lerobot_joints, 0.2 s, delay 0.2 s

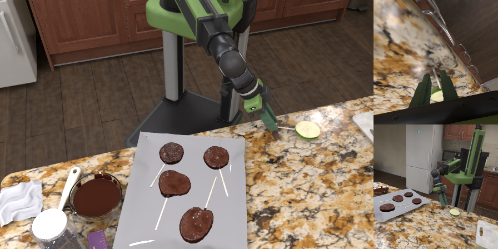R joints -45 49 32 -76 -69, 408 537 24, -19 54 -82, -94 -33 0, 21. Torso joints 645. Camera 1244 687 867, -60 -33 -73, -48 88 0
{"j1.pos": -44.5, "j2.pos": 49.2, "j3.pos": 32.1, "j4.pos": -75.9, "j5.pos": -68.9, "grip.pos": 19, "t1.pos": 644.7}

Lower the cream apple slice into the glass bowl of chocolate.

{"j1.pos": -45.5, "j2.pos": 56.3, "j3.pos": 29.6, "j4.pos": -76.6, "j5.pos": -67.9, "grip.pos": 19, "t1.pos": 643.6}
